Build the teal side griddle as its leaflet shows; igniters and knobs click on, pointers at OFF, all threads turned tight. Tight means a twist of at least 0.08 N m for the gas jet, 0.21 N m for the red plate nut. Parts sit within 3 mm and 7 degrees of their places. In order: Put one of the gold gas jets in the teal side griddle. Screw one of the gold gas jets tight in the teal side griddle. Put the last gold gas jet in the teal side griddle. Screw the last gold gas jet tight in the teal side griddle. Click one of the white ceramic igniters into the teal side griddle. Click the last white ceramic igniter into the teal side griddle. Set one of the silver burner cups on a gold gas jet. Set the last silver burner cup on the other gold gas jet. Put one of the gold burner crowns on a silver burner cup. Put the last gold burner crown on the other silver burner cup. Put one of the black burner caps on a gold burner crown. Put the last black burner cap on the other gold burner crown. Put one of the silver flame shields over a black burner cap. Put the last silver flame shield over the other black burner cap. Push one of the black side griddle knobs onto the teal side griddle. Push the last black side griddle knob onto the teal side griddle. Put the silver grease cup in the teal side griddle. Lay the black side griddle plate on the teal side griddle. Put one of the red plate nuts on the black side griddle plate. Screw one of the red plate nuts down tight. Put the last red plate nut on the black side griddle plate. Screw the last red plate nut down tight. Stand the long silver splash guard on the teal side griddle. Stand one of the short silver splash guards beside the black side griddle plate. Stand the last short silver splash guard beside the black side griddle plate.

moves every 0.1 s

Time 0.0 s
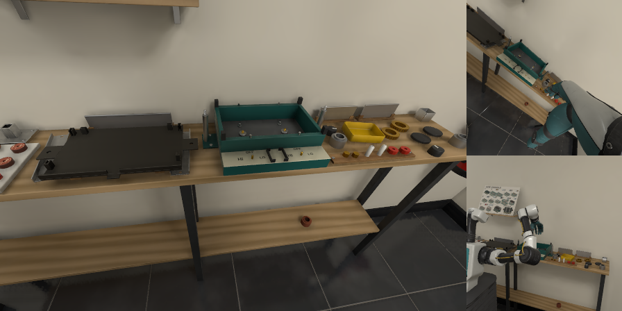C542 R584522292500600500479500598096t515488623i521606624m504606625r487607622l472604602e620528218 E487528

R498497499
R498495499e502502504
R499491498e502498504
R499486498501500500500e503493503
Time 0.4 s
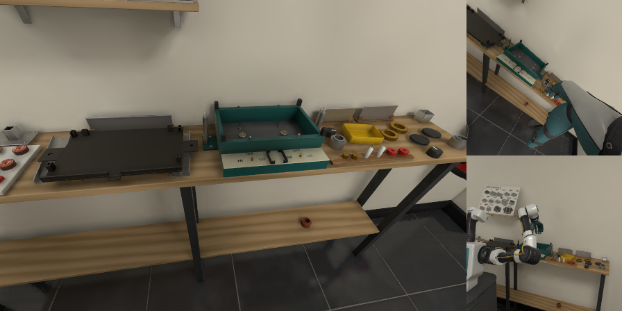C541 R583522292500600500478500598096t515488623i521606624m504606625r487607622l472604602e620529219 E487528

R499481498e504487503
R498476498e503478499
R498471498e500468492
R498468498e495458484
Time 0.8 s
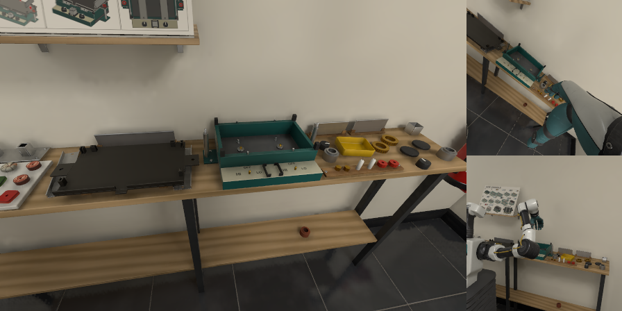C539 R582523297500600501478499598096t515488623i521606624m504606625r487607622l472604602e619529221 E487528

R498470499e498465490
R498474500e503476500
R498475501e504478501
R498475501e502475499
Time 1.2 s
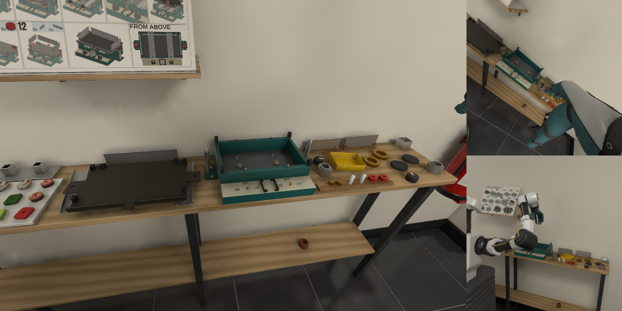C536 R581524303500600501478499598096t515488623i521606624m504606625r487607622l472604602e616526222 E487528

R498474500e501473497
R497476500e503478501
R498475501e503477500
R498475501e502476499
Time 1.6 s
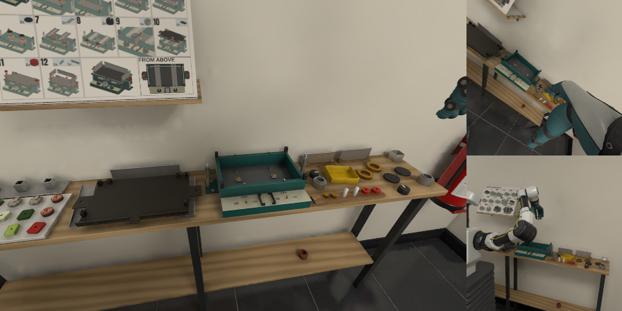C534 R580526308500600501478499598096t515488623i521606624m504606625r487607622l472604602e615525225 E487528

R498476501e502477500
R498476501e502477500
R498475502e502476499
R498475501e502476500
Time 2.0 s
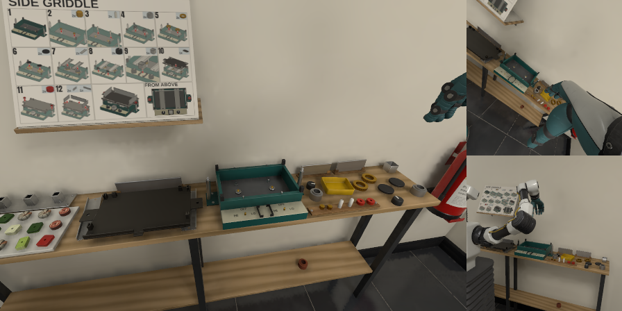C532 R579527312500600501478499597096t515488623i521606624m504606625r487607622l472604602e614523227 E487528

R498476501e503478501
R498477501e503480502
R498477502e502478501
R498477502e502478501
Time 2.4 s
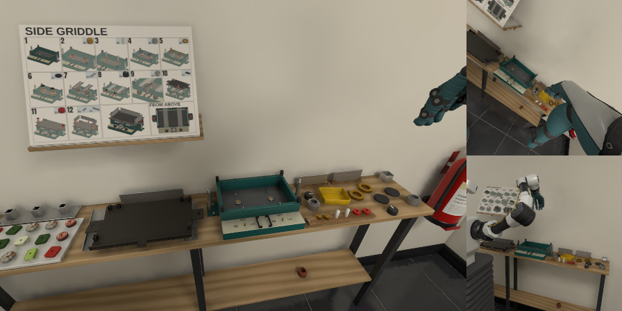C530 R578528315500600501478499597096t515488623i521606624m504606625r487607622l472604602e613522229 E487528

R498478502e503480502
R497479501e504482503
R497480501e503482503
R498481502e505485505
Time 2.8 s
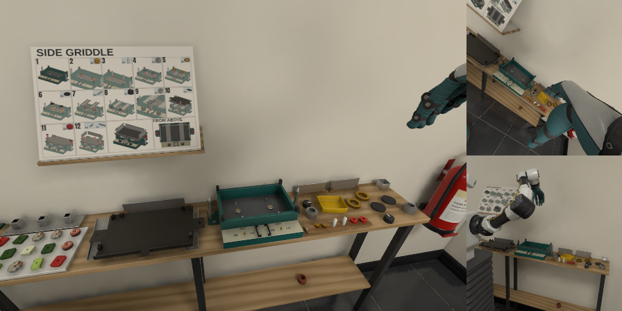C529 R577529318500600501478499597096t515488623i521606624m504606625r487607622l472604602e612521230 E487528

R498485502e510495511
R498490502499500500500e511502513
Re507504509
hold
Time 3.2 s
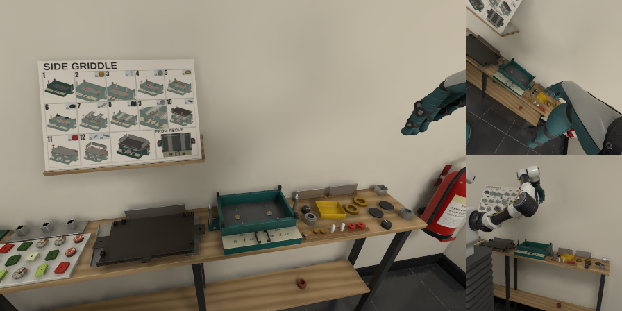C529 R577532319500600500478500598096t515488623i521606624m504606625r487607622l472604602e614524234 E487528

R497499501
hold
hold
hold
hold
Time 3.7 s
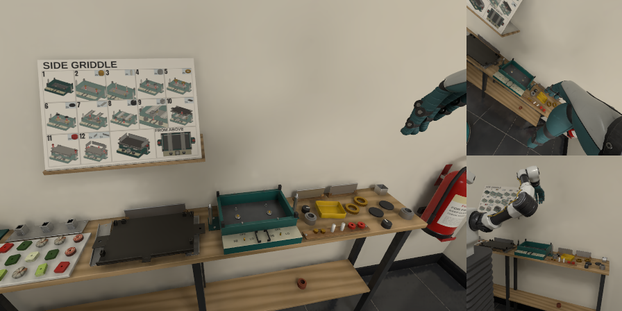C529 R577532319500600500478500598096t515488623i521606624m504606625r487607622l472604602e614524234 E487528

Ri501500500m501500500r500484501l500495502
Ri502500500r500456492l502471507
Ri502500500m502500500r502439465l506443491
Rr503455448l507443463
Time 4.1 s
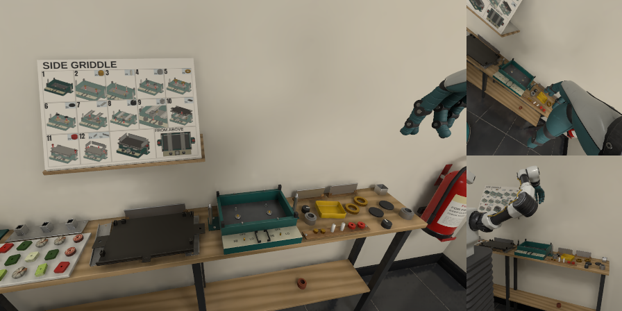C529 R577532319500600500478500598096t515488623i523605624m505606625r488558610l474569608e614524234 E487528

Rl504470455
Rl500494469
Rl500500491
Rt500503501i500496501m500496500r500501496l501500496
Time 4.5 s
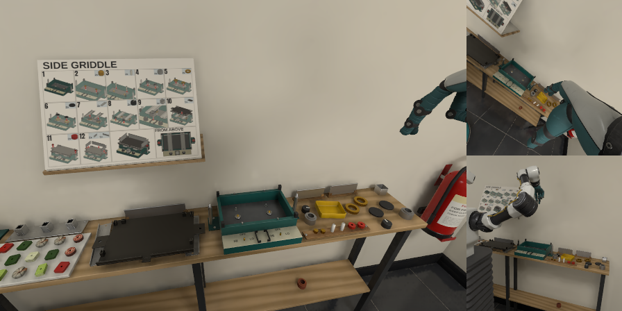C529 R577532319500600500478500598096t515488623i523606624m506606625r490540570l478538562e614524234 E487528

R498496501t500512501i500485501m500488500
R498495501m500488500
Rt500512500i501489500m500488500r500500499
Rt500511500i501489500m500488500
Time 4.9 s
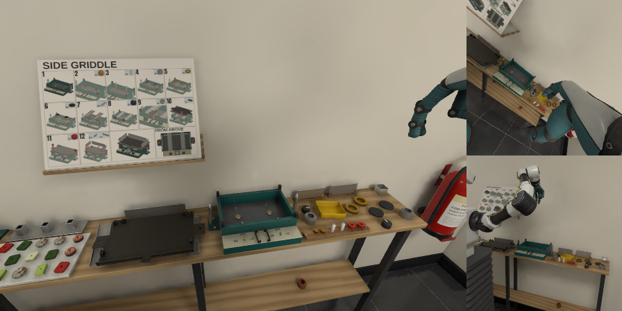C529 R577531319500600500478500598076t515501624i523590625m506593625r490540567l479539560e613522233 E487528

Rt500513500i500489500m500488500
Rt500513500i500489500m500488500
R498497501t500511500i500488500m500488500
Rt500510500i500488500m500488500
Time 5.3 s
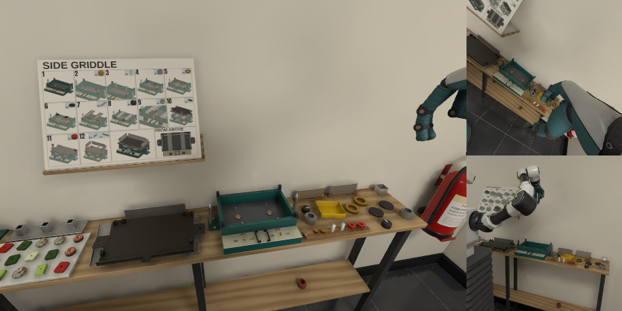C529 R577531319500600500478500597045t515516624i524575626m506577625r490540566l479539560e613522233 E487528

Rt500509500i500494500m500493500
Rt500508500i500496500m500495500
Rt500503500m500497500
R497497502t500502499i500497499m500498499
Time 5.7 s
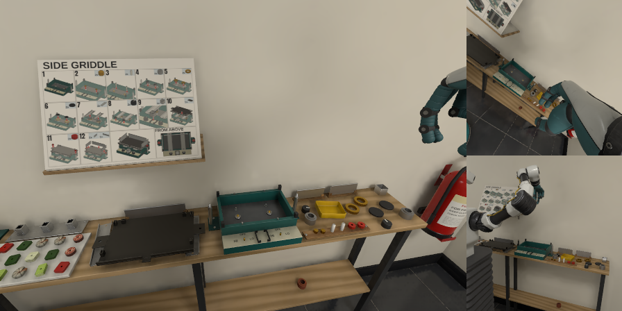C529 R577531319500600500478500598027t515525625i524567626m506568625r490540566l479539560e613522232 E487528

R496496502t501513497i499493498m500492498r500500498l500501498
Rt500501500i500501500m500499500r500500499l500501500
Ri500503501r500500501
Rr500500501l500500501
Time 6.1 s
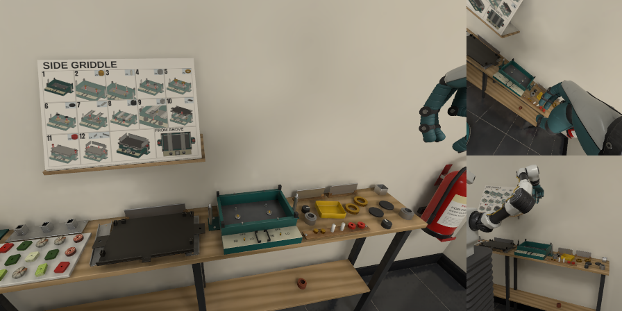C529 R576530319500600500478500598022t515529624i524566625m506565625r490540566l479540560e612519231 E487528

Ri500501500
R498498502
R498498502
R499497504501500500500
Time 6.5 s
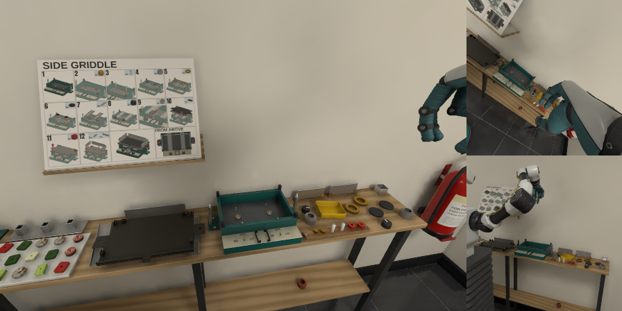C529 R576530319500600500478500598025t515527624i524567625m506566625r490540566l479539560e611519231 E487528

R501497507502499500500
R504496512503498501500
R507496516504497501500
R509496521505497502500
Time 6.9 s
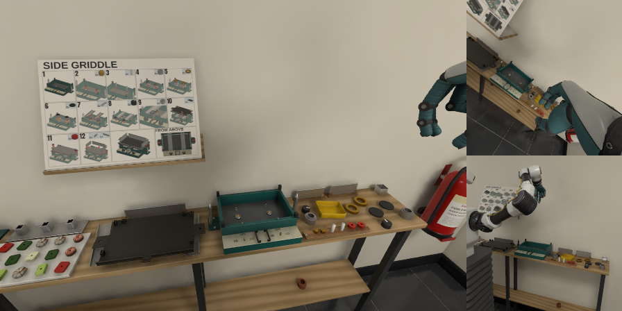C529 R579529323499600504476496597025t515527624i524567625m506566625r490540566l479539560e613522235 E487528

R511496525506497502500
R513497528507497502500
R516499531508497502500
R519501535508497503500
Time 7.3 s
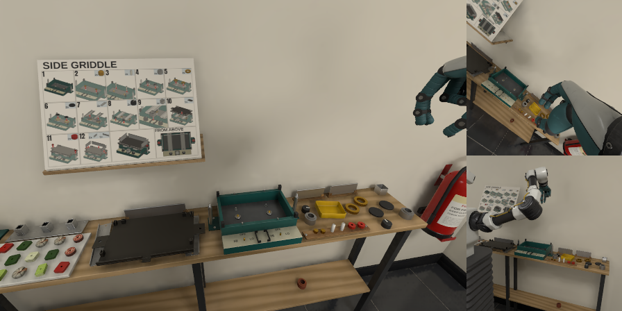C529 R585529334495599513472486595025t515527624i524567625m506566625r490540566l479539560e617530243 E487528

R521505538508498503500
R523510541508499503500
R524516543508499502500
R524522545507500502500e500536535
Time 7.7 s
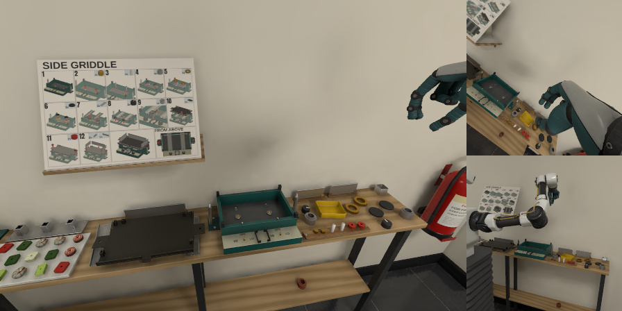C529 R594533350490597524470474592025t515527624i524567625m506566625r490540566l479539560e619544257 E487528

R524529546505500502500e496534531
R524536546504501501500e494537532
R522543545503501501500e490542535
R519552545502502501500e486543533
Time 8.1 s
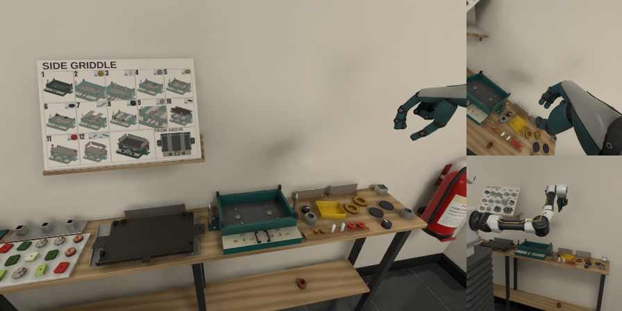C529 R604548368487595529471468590025t515527624i524567625m506566625r490540566l479539560e617559270 E487528

R515560543501502500500
R510566540499502499500
R505570535497502498500
R499574531496501497500
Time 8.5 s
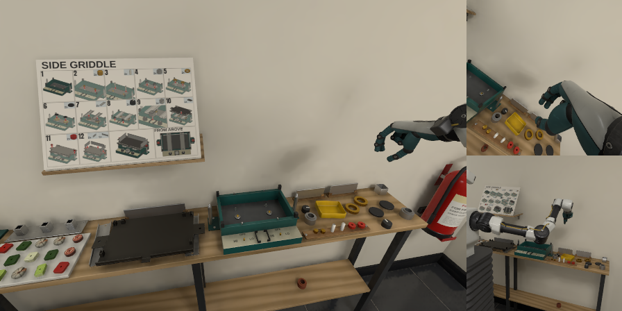C529 R609574384487595528474470592025t515527624i524567625m506566625r490540566l479539560e609576281 E487528

R493577526495500497500
R488577521494499497500
R484576516493498496500
R480574512493498496500
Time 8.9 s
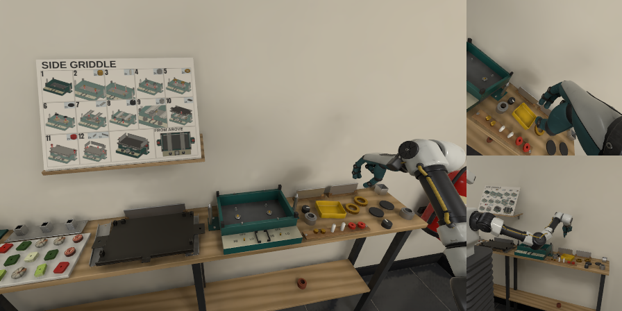C529 R606606394491598520471479593025t515527624i524567625m506566625r490540566l479539560e597590290 E487528

R477569507493497496500
R475564503493497496500
R474558500493496496500
R474551498494496496500
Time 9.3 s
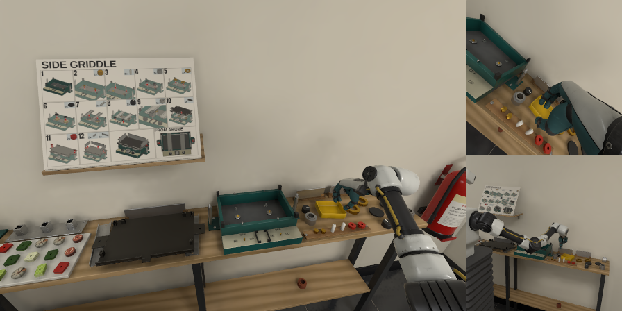C529 R597633396495599509466490594025t515527624i524567625m506566625r490540566l479539560e586601294 E487528

R476544497494496496500
R478537496495496497500
R481528496496497498500
R485521495497497498500
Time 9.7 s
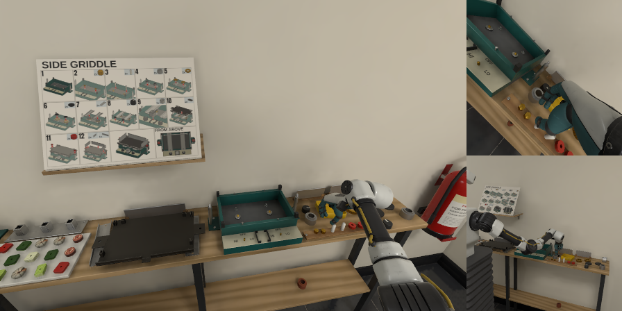C529 R588649395499600502461498592025t515527624i524567625m506566625r490540566l479539560e578607296 E487528

R490513496
R495506497
R498501498500500500500
hold
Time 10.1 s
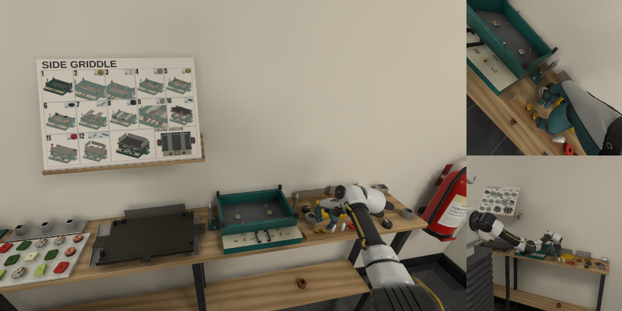C529 R586654394500600500459500591025t515527624i524567625m506566625r490540566l479539560e576608296 E487528

R499497499
hold
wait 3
R500497496
hold
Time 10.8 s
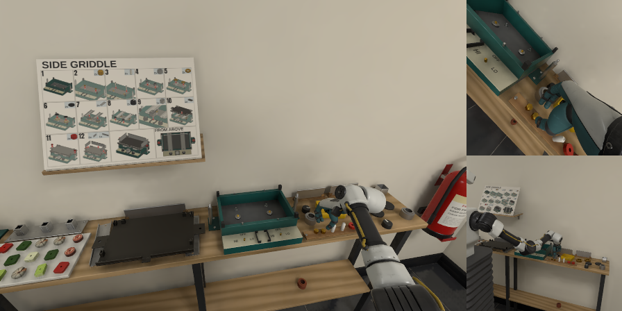C529 R586653393500600500459500591025t515527624i524567625m506566625r490540566l479539560e576608296 E487528

hold
hold
hold
R500500498
R501502498
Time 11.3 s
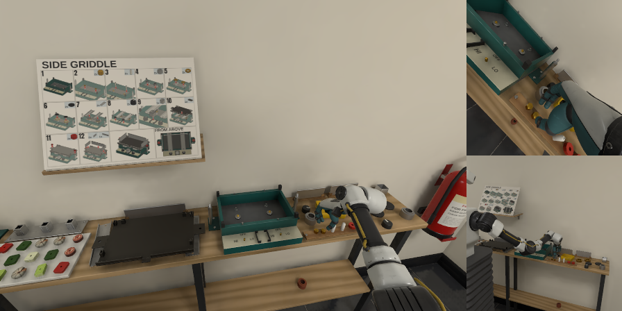C529 R586654393500600500459500591025t515527624i524567625m506566625r490540566l479539560e576608295 E487528

R501504498
R501504498
R501504498
R501504497
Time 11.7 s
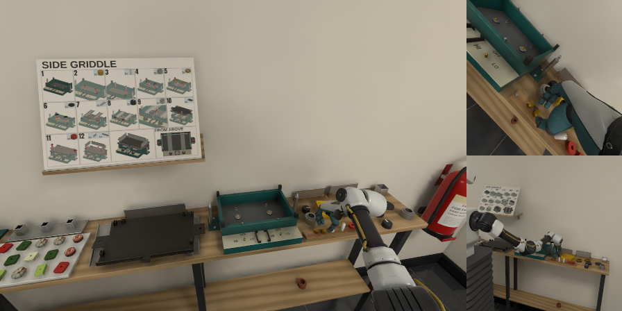C529 R587656393500600500459500591025t515527624i524567625m506566625r490540566l479539560e576609295 E487528

R501503498
R500504498
R499504499
R499504498
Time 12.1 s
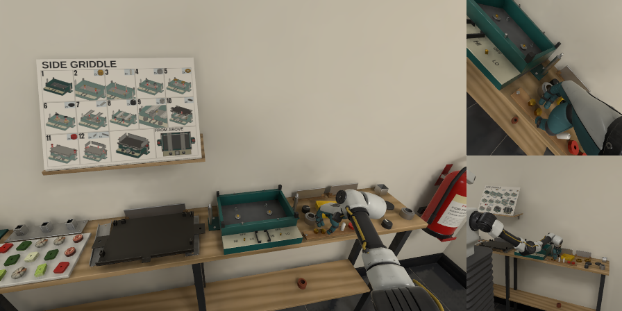C529 R588659393500600500459500591025t515527624i524567625m506566625r490540566l479539560e576609295 E487528

R499504498
R499504498
R499504499
R500503499
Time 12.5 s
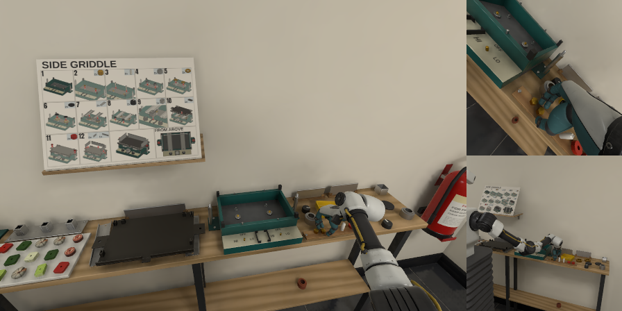C529 R588661393500600500459500591025t515527624i524567625m506566625r490540566l479539560e575609295 E487528

R500504499
R499504498
R499504498
R499504498
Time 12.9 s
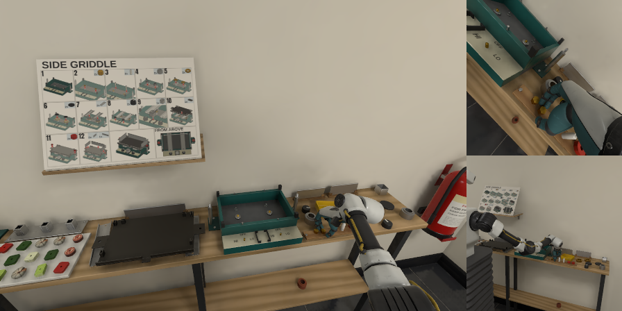C529 R588663393500600500459500591024t515527624i524567625m506566625r490540566l479539560e575609296 E487528

R499498498
hold
hold
hold
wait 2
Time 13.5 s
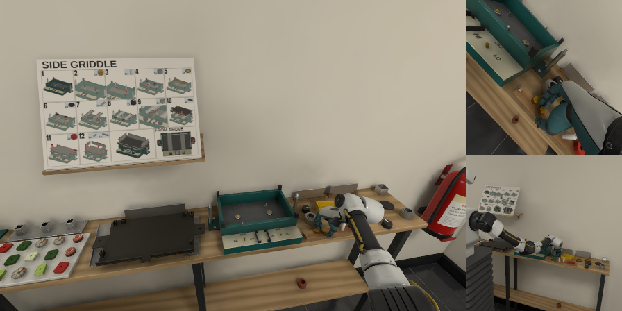C529 R588663393500600500459500591025t515527624i524567625m506566625r490540566l479539560e575609296 E487528

R499497499t500504500i500497500m500497500
Rt500505500i500496500m500495500
R499497499t500505500i500496500
Rt500504500i500496500m500495500
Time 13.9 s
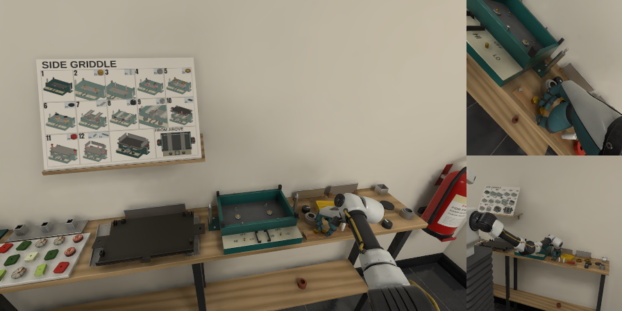C529 R588663393500600500459500591015t515532624i524563625m506562625r490540566l479539560e574609296 E487528

Rt500504500i500496500m500495500
Rt500504500i500495500m500495500
Rt500499500i500495500m500501500
Rt500503499i500499500m500498499
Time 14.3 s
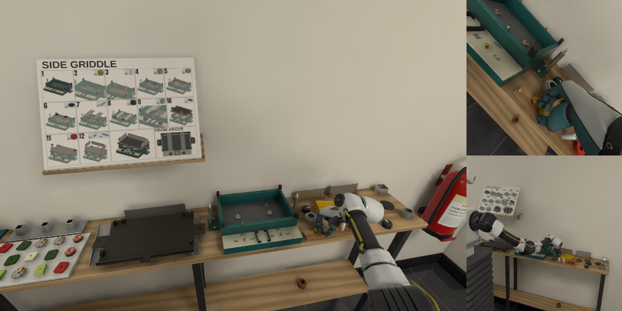C529 R588663393500600500459500591012t515532625i524559626m506560626r490540566l479539560e575609296 E487528

Rt501509497i499499499m500496498r500500498l500500498
R499490498r500500497
R497475499500499500500i499497499r500500497l501500497
R490461498500496500500r500500497
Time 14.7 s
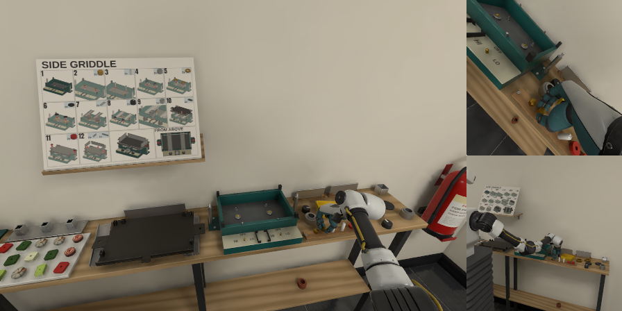C529 R587657393500600500459500591010t516534624i524560626m506559625r490540563l479539557e575609295 E487528

R478454498500492500500r500500497l501501498
R464457497500487500500i499496498r500500497l500500498
R454463498500483500500t500509498i499495498m500495498r500500497l500500498
R447470497499481500500t500510497r500500497l500500498
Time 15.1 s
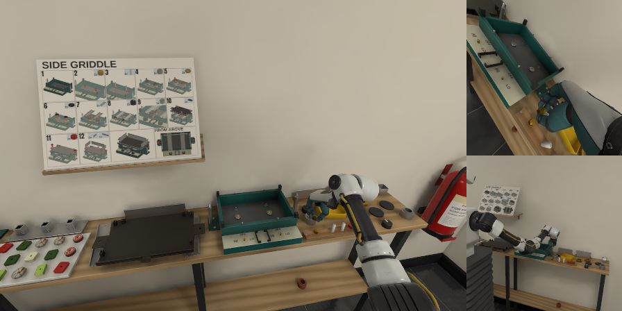C529 R573642393500600500442500582010t516534624i523560625m506559625r490540560l479540554e574608297 E487528

R445475497499480500500t500511497l500501498
R445480497500480500500t500509497r500501498l500501498
R445484497500480501500t500510497l500501498
R445488497500480501500
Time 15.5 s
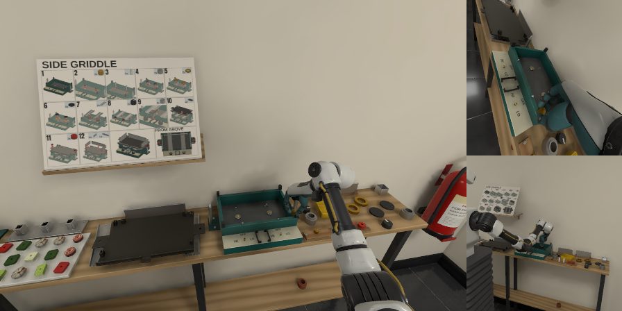C529 R551635392500600500422500563010t515534624i523560625m506559625r491541557l478541552e564608302 E487528

R444493497499479500500r499501499l500501499
R445497497499480500500
R445499497500480500500
R452503497500482500500r500502499
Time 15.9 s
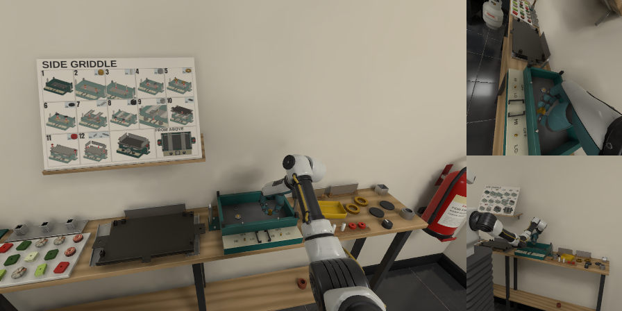C529 R529635391501600499408501538010t515534624i523560625m506559625r490542556l478542551e549606308 E487528

R464508497500487500500
R479509497500493501500
R491505498
R498500499500499500500
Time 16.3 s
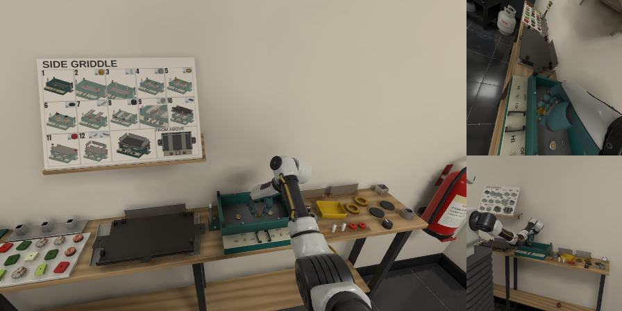C529 R522638391500600499404500530010t515534624i523560625m506559625r490543556l478542551e542605309 E487528

hold
R499498499
B501499501
B505493511
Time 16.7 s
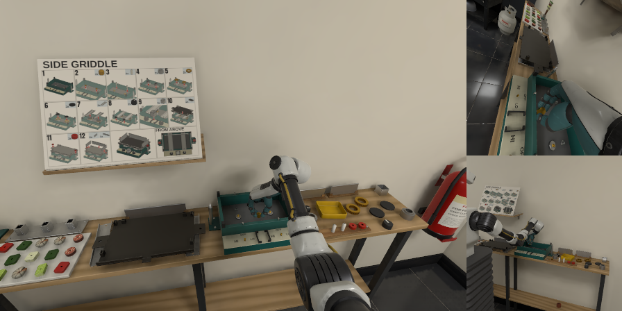C529 R522638391501600499404501529010t515534624i523560625m506559625r490543556l478542551e542604310 E487528

B513481529
B522470545
B527464553
B526466552
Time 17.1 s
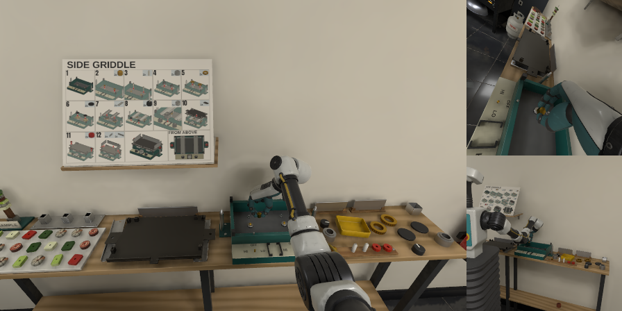C529 R522638391500600499404501529010t515534624i523560625m506559625r490543556l478542551e542604308 E487528

B520474540
B510486522
hold
hold
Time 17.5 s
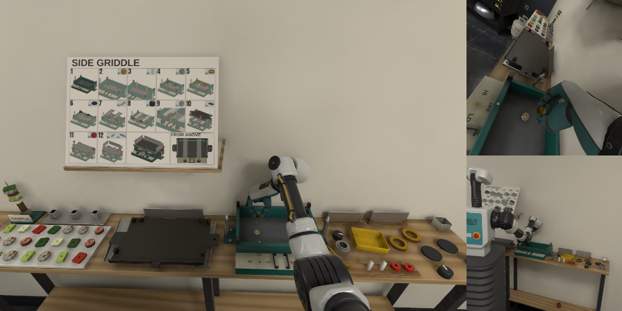C529 R520638389501600499404501529010t515534624i523560625m506559625r490543556l478542551e541605308 E487528

hold
hold
hold
R502501502
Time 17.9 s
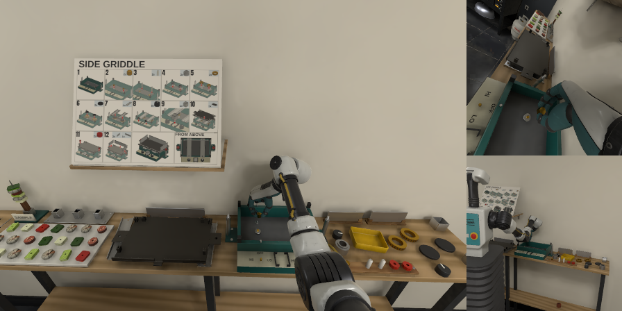C529 R522638391500600499404501529010t515534624i523560625m506559625r490543556l478542551e542604310 E487528

hold
hold
hold
hold
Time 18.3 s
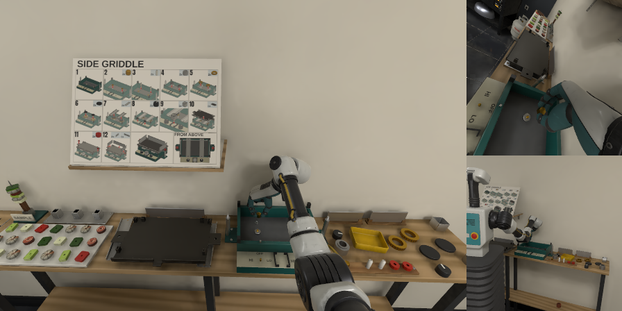C529 R522638391500600499404501529010t515534624i523560625m506559625r490543556l478542551e542604310 E487528

R499508498
R499518499
R499528498
R499531498
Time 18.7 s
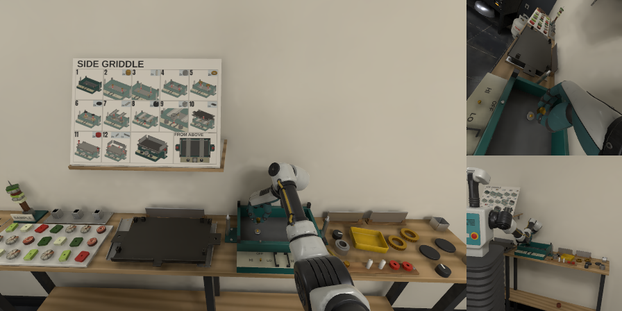C529 R522646391500600499404501529010t515534624i523560625m506559625r490543556l478542551e542606309 E487528

R499528498
R499520498501500500500
R500509499
R500503498
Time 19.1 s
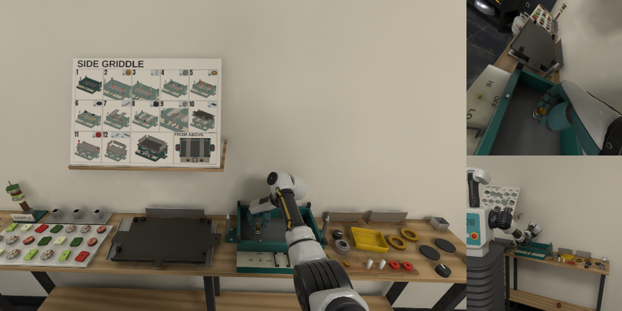C529 R522654391500600499404500529010t515534624i523560625m506559625r490543556l478542551e541607308 E487528

hold
R499499498
hold
hold
R499498499502500500500
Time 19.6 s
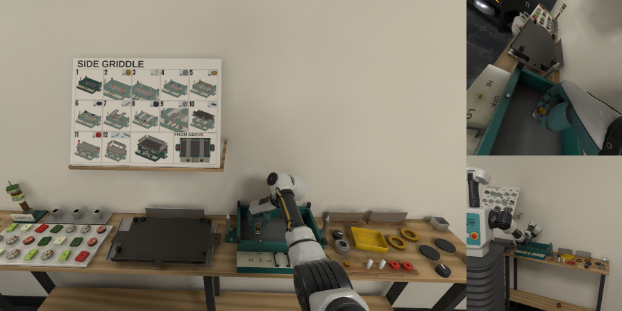C529 R522654390500600500404500529010t515534624i523560625m506559625r490543556l478542551e541607308 E487528

R500499499504500499500
R500501499505500499500
R500503499
R499504499
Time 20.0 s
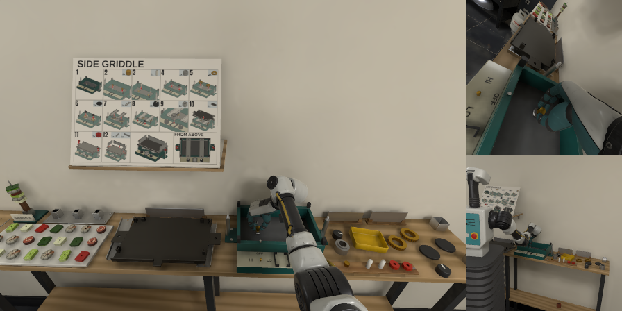C529 R522656391501600505404500529010t515534624i523560625m506559625r490543556l478542551e542610306 E487528

R499504499
R499504499
R499503498
R499501498t501509497i500496499m500494497
Rt501510497
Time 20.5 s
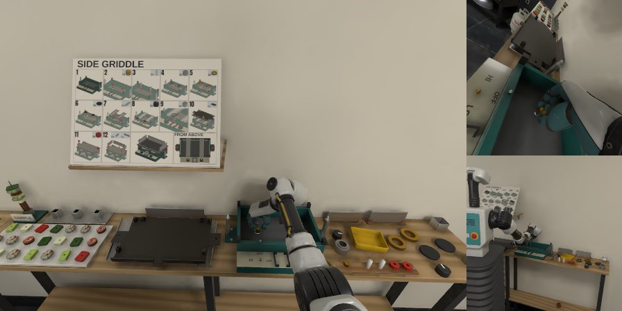C529 R522657391501600505404500529010t515534624i524559625m506558625r490543556l478542551e541610306 E487528

hold
R499498498
hold
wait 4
R499499498500519500500
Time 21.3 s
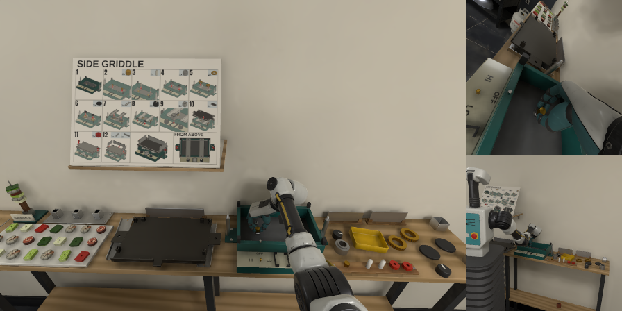C529 R522657391501600504405500531010t515534624i524559625m507559625r490543556l478542551e541610305 E487528

R499499498501538501500
R499499498501550502500
R499499498501555503500
R499498499501545502500t501505499i500498500m500497499
